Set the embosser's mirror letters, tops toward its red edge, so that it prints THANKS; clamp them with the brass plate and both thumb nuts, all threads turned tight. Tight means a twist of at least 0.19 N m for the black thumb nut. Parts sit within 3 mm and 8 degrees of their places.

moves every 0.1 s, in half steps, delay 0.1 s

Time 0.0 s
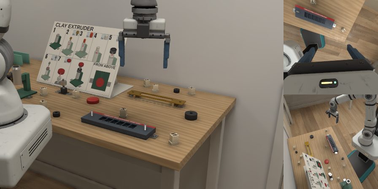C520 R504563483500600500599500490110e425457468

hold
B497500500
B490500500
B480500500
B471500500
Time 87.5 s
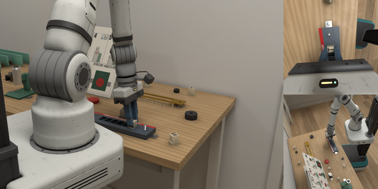C520 R496619508514599491450499414021e478472488

R501506498
hold
hold
R501504498
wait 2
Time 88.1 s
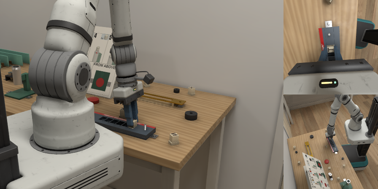C520 R496619508514599491450499414021e478472488

R501504498502500501500
R500500500500500500500
hold
hold
hold
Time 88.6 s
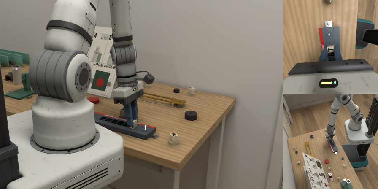C520 R496619508514599491450499414021e478472488

hold
R500500500500500500511
hold
hold
hold
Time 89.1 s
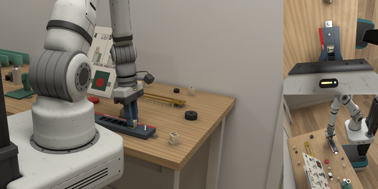C520 R496619508514599491450499414021e478472488

hold
hold
R500490500
R500470500
R500458503500492500506
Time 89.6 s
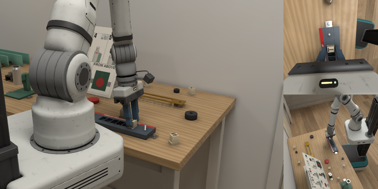C520 R496618508514599491450499414032e478472488

R497462510502476501500
R495474522502450504500
R491482536502424507500
R487486547501406508500
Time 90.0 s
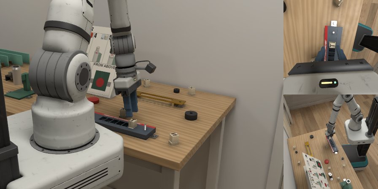C520 R495611511514599495471499404038e474467481

R484490557501398508500
R483496564501396508500
R482500566498396509500
R482502563495396509500
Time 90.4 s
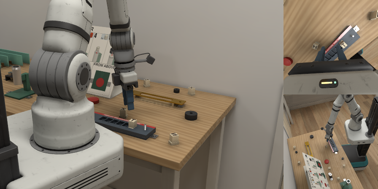C520 R492609522508600503539499408038e473467481

R481504557494396508500
R485508550495402506500
R487514538495418506500
R491520526496438505500
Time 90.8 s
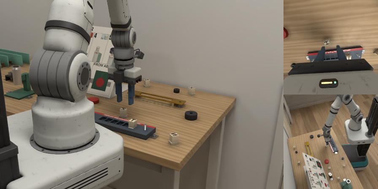C520 R488611533502600502589499454038e473471487

R494522516497462503500
R498518509500480500500
hold
hold
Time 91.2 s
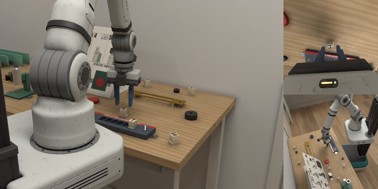C520 R487614536500600501597500477038e474474493

hold
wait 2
R498512499
R498524499499500502500
R498532499
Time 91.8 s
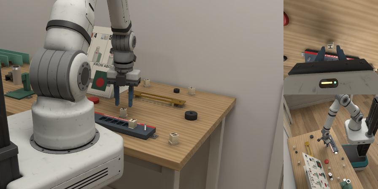C520 R487615536500600501597500477038e474475493

R500528500500500500492
R498520499
R500514500
hold
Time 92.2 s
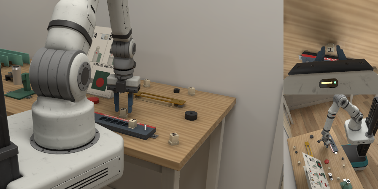C520 R487620536500600501597500477038e475478497

R500502500
hold
R500500500500500500470
R500500500
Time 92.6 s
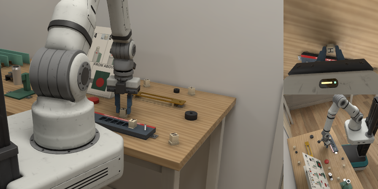C520 R487622536500600501597500477030e475479498

hold
hold
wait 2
R500478500
R500456497500496500500
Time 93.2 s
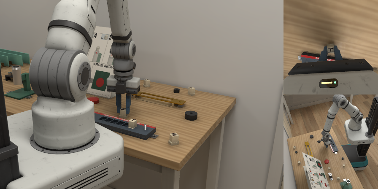C520 R487622536500600501597500477021e475479498

R502440488500480500500
R505442473500458500500
R507448454499426502500
R508458437500400500500
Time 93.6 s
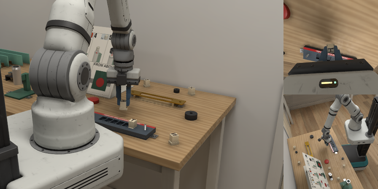C520 R487613535500600501599500485021e473472490

R510476422500386500500
R512492416500386500500
R509506427498402499500
R508514444498422499500
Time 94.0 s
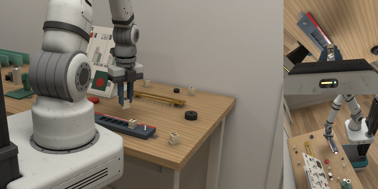C520 R489606521499600501586500551021e473466478

R504518464498448499500
R504522480500470500500
R501528493500486500500
R500534497
